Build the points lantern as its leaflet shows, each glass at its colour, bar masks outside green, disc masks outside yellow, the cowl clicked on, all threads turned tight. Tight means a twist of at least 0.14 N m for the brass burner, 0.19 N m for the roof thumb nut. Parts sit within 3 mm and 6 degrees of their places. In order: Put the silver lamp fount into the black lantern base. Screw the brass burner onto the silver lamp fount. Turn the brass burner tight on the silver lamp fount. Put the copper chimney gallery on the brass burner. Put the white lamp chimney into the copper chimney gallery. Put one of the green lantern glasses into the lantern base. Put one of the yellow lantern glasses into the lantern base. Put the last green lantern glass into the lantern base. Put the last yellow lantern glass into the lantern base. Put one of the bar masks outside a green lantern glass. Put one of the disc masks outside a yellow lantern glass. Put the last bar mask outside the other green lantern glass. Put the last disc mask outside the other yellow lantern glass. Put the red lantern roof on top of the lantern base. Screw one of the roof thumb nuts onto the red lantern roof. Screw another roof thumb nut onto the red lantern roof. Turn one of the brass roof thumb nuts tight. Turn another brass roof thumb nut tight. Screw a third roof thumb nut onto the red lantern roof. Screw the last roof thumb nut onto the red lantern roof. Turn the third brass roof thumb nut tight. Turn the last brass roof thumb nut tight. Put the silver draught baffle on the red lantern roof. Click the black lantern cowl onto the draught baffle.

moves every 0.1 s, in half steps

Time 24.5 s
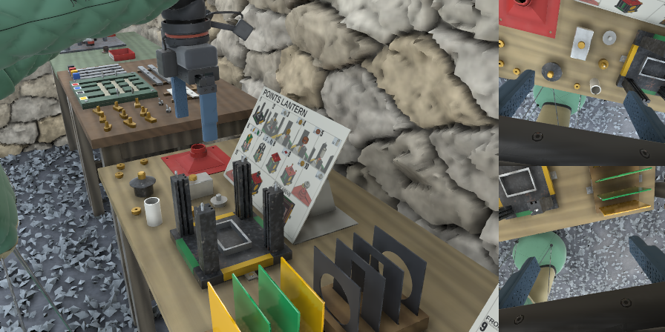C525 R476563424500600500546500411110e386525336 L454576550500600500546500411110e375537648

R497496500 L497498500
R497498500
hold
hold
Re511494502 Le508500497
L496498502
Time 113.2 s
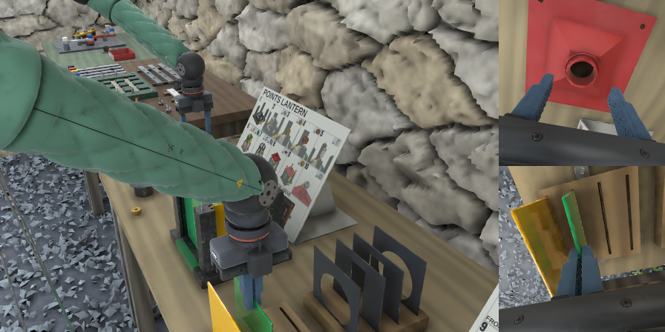C525 R496630398500600500590500544003e416500331 L451637604500600500589500545068e357526669

R497492500
R497476500
R497456500
R499426502
R499402507
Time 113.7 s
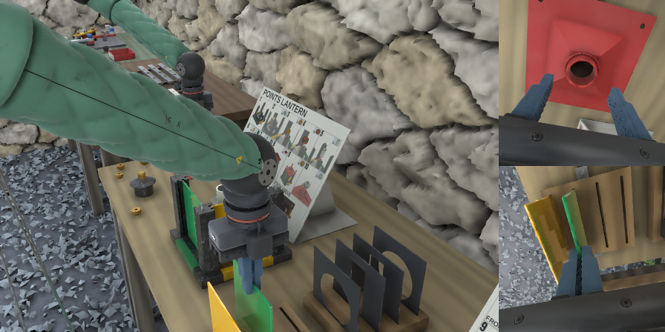C525 R496622398500600500590500544003e416493331 L451637604500600500589500545068e357526669

R498398527
R496408550
R499422568
R501428581
R499434587
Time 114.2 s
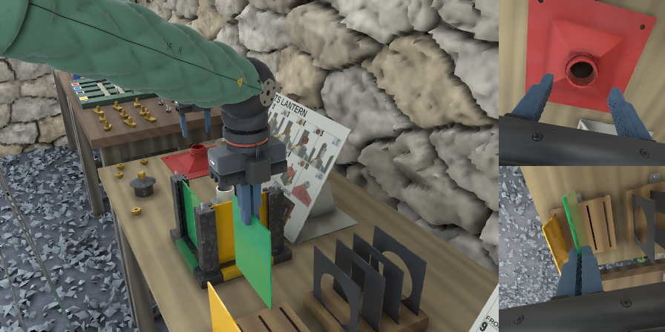C525 R496598414500600499590500544003e416487331 L451637604500600500589500545068e357526669

R499436587
R499434587
R499434587
R497434588
R497436588e540610546
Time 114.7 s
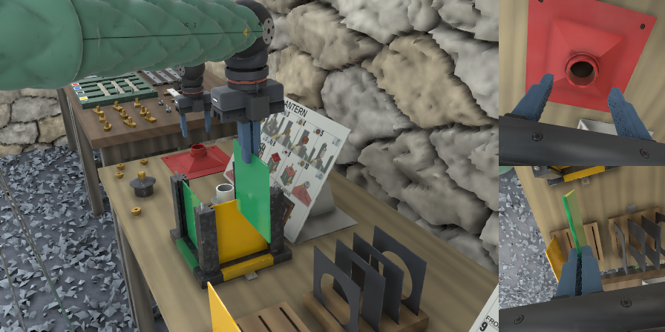C525 R496581437500600500590500544003e421508335 L451637604500600500589500545068e357526669

R499442592
R499454595
R498468602502498501500
R500478606
R499486608
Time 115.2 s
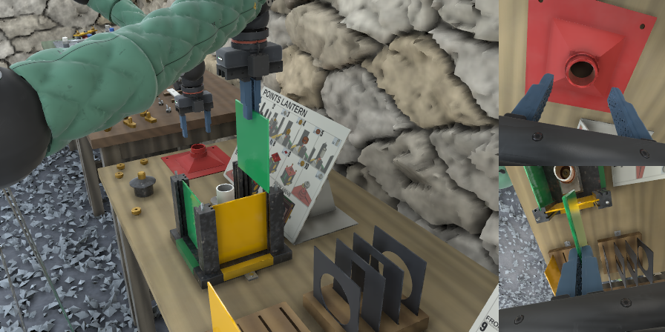C525 R497573463499600500589501545003e434533352 L451637604500600500589500545068e357526669

R497486606
R496486608
R497494604501500498500e561526591
R497524585e552492562
R498550557e533498542
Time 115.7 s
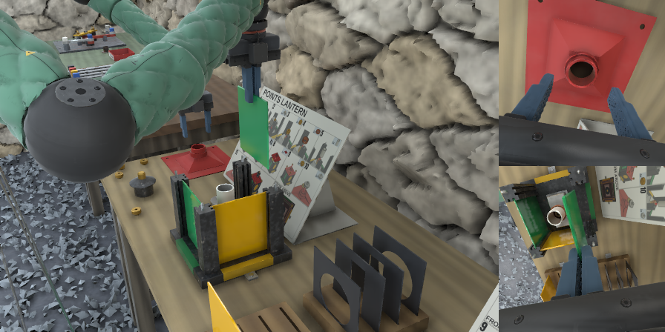C525 R498573488500600500589500545003e448543373 L451637604500600500589500545068e357526669

R496554526
R498542506
R498520499
hold
hold
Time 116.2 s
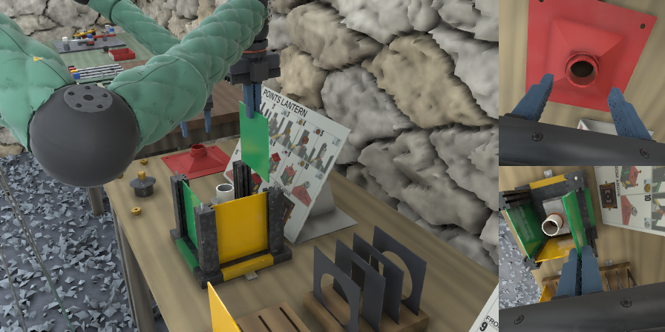C525 R498583491500600500589500545003e448545375 L451637604500600500589500545068e357526669

R496496502
hold
hold
R497502500
R497508500
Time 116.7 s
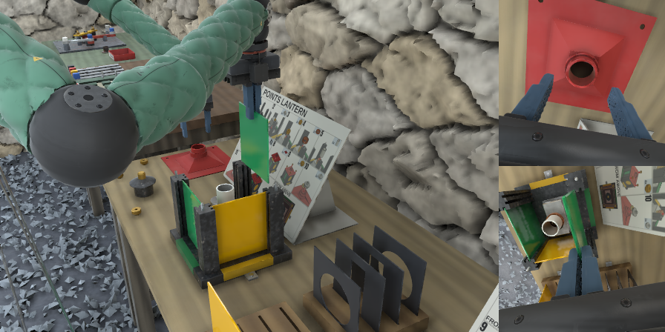C525 R498584491500600500589500545003e448545375 L451637604500600500589500545068e357526669

R496510502
R496508502
R497506500
R497504500
R497502500
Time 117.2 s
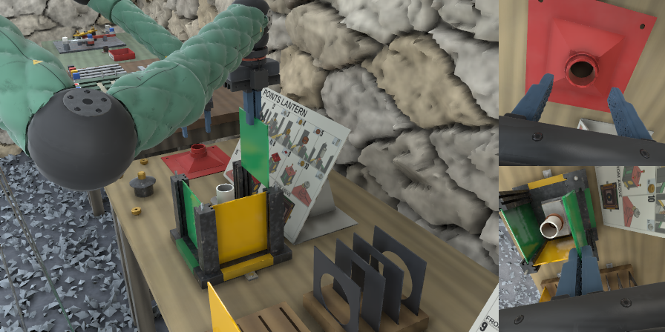C525 R498587491500600500589500545003e447546375 L451637604500600500589500545068e357526669

hold
hold
hold
R497512500
R496534502
R496562502
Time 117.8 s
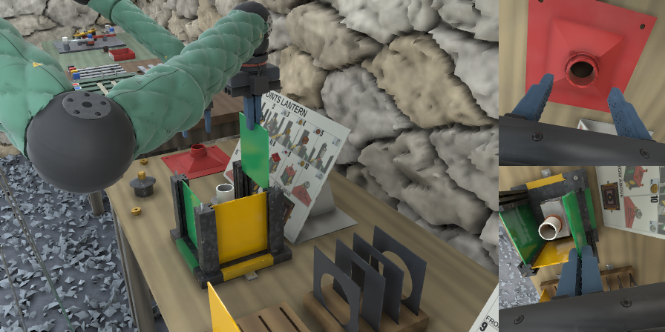C525 R498590491500600500589500545003e447548375 L451637604500600500589500545068e357526669

R497578500
R497590500
R497588500
R497584500
R497568500
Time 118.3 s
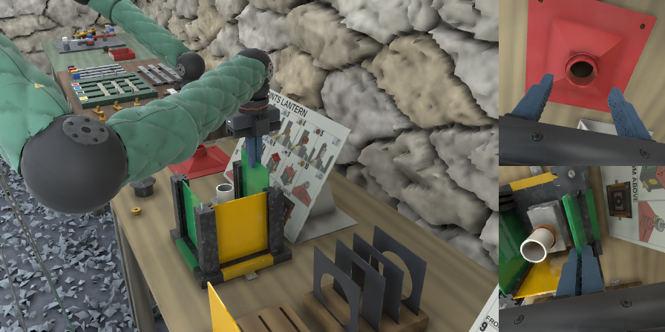C525 R498612491500600500589500545003e443555376 L451637604500600500589500545068e357526669

R496548502
R497524500
R497514500
R497510500500500500519
R497504500
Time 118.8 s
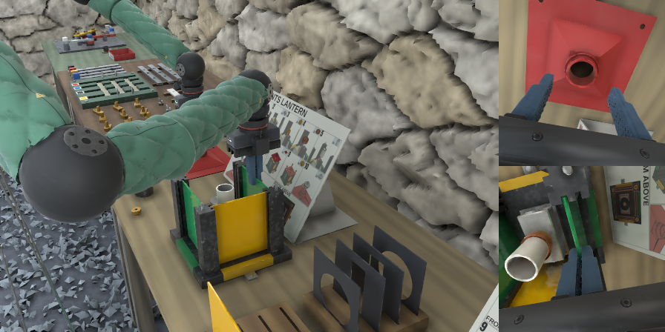C525 R498624491500600500589500545003e441558377 L451637604500600500589500545068e357526669

R497498500
hold
R497494500
R497476500
R497454495
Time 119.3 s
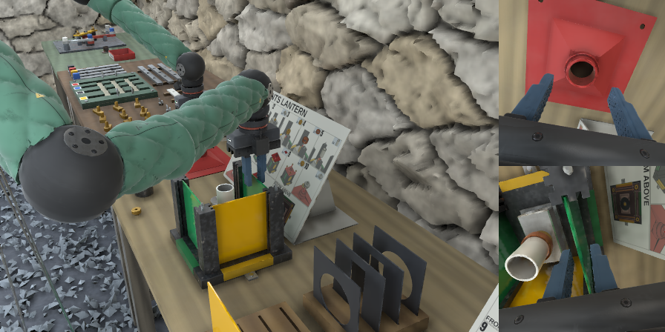C525 R498622491500600500589500545022e442558377 L451637604500600500589500545068e357526669

R495434472
R492426445
R486444416
R483472398
R484490388
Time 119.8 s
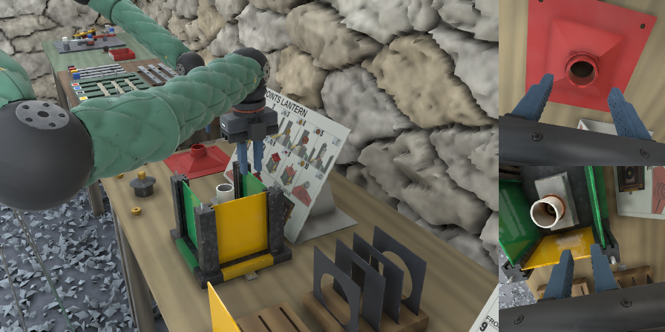C525 R495609474500600500589500545022e437544361 L451637604500600500589500545068e357526669

R485492386
R486492389
R484492388
R484492388
R483492386
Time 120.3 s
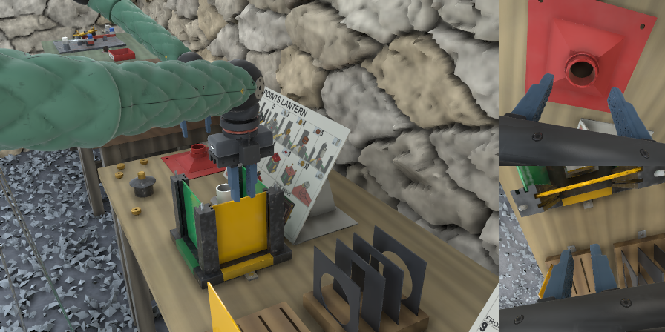C525 R492608444500600501589500545022e425520341 L451637604500600500589500545068e357526669

R484492385
R484490385
R484490388
R484490385
R484492385
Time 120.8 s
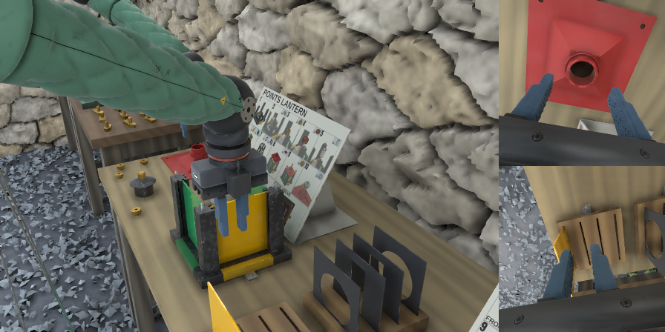C525 R488606413500600500589500545022e415488330 L451637604500600500589500545068e357526669

R484492388
R486492389
R485492396
R487492417e486468498
R489494445498500499500
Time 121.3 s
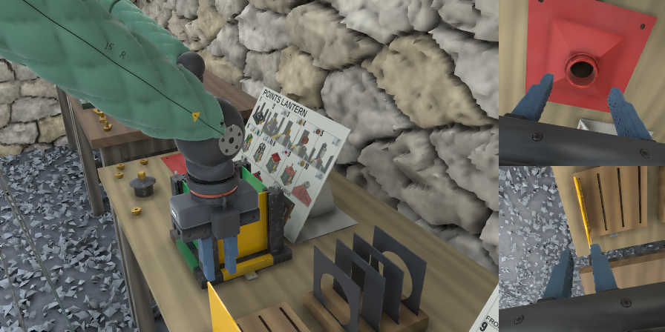C525 R485605388500600501589500545022e408466329 L451637604500600500589500545068e357526669

R494496473
R497496492
hold
hold
hold
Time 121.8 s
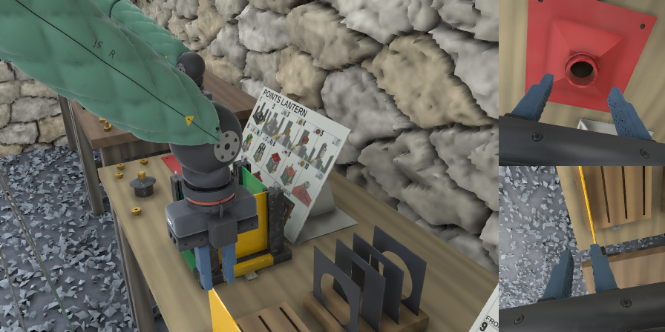C525 R484605382500600500589500545022e407464329 L451637604500600500589500545068e357526669

hold
R496512510
R499532523
R501556538
R505570546
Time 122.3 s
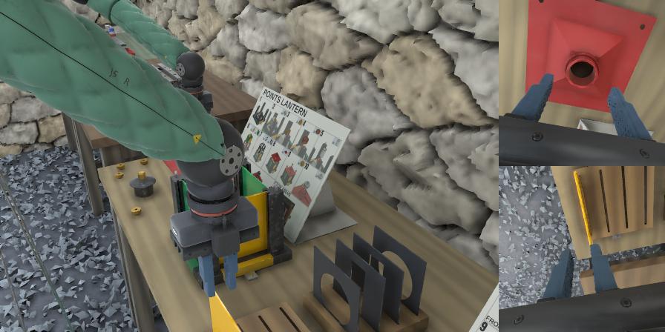C525 R485614388500600500589500545022e410471329 L451637604500600500589500545068e357526669

R501574541
R499564526
R497548513
R496536505
R497518500
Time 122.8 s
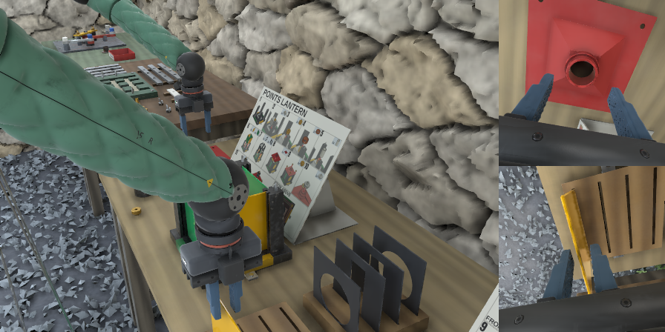C525 R485629393500600500590500545022e414488330 L451637604500600500589500545068e357526669

R497508500
hold
hold
R499496502500500500478
hold
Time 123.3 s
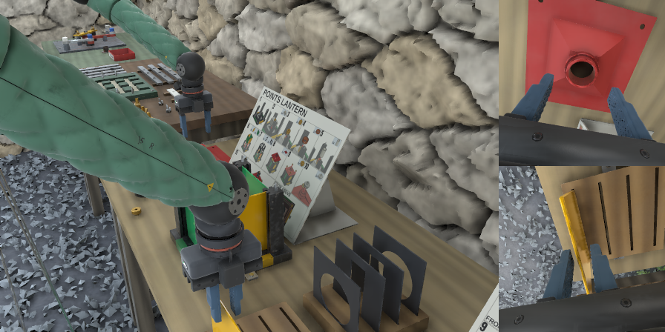C525 R485630393500600500589500545021e414490330 L451637604500600500589500545068e357526669

hold
hold
R497492500
R497474500
R497452500
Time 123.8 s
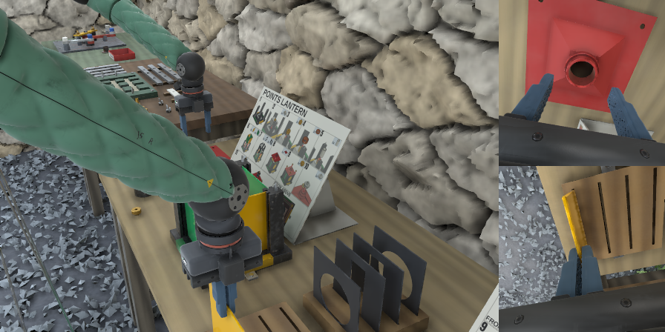C525 R486627393500600500590500545003e414488330 L451637604500600500589500545068e357526669

R496422507500504500500
R494398516500508500500
R492398543500518500500
R489412570500528500500
R487424587500534500500
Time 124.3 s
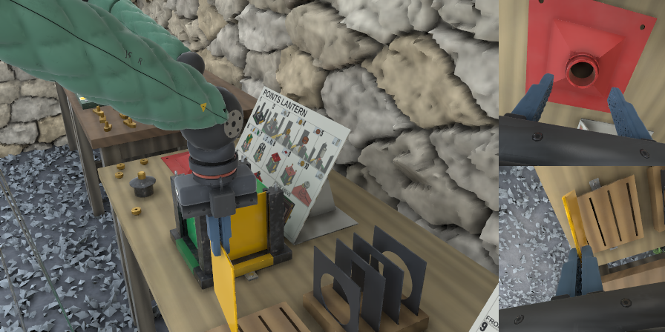C525 R484604404500600500595500530003e411476329 L451637604500600500589500545068e357526669

R487432587500536500500
R486432592500540500500
R486432592500540500500
R486432592501538498500
R485430593501538498500
